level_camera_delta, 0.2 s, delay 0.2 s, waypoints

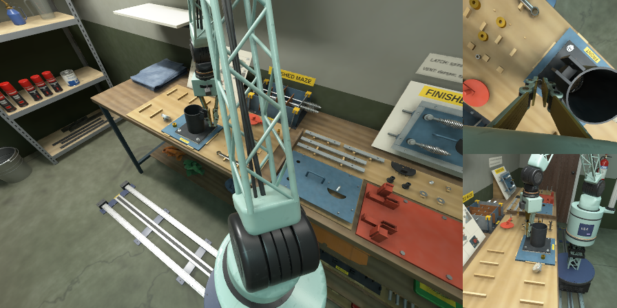R -96 618 779, 4 100 -5, -100 5 1, 11. Base. Camera 678, 0 74 67, 100 0 0

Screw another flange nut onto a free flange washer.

R502498500501500501489 B500500501
